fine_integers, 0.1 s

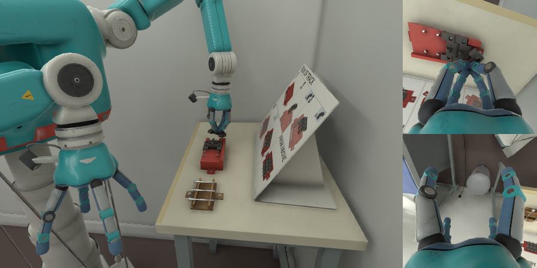R 399 43 149, 19 -12 -97, 2 99 -12, 126, tips 0 -73 123, 72 0 123, 0 72 123, -72 0 123. L 174 516 84, -7 -5 -100, -98 -17 7, 3, tips 0 8 123, 9 0 124, 0 -8 123, -9 0 123. Base. Camera 724 -9 426, -70 57 -43, 65 76 -5
39867,4318,14896,135,29464,-1778,12610,0,-7256,12321,7241,0,12326,0,7238,12328,-7239,0,12327,17414,51613,8427,23401,-19751,-288,285,0,802,12271,922,0,12366,0,-823,12270,-928,0,12294,0,0,0

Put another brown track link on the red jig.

39860,4346,14891,133,29466,-1776,12610,0,-7253,12323,7235,0,12329,0,7235,12329,-7235,0,12329,19916,47608,8461,26030,-15572,-639,0,0,-217,11653,-867,100,11274,0,659,11288,753,100,11306,-1,0,0
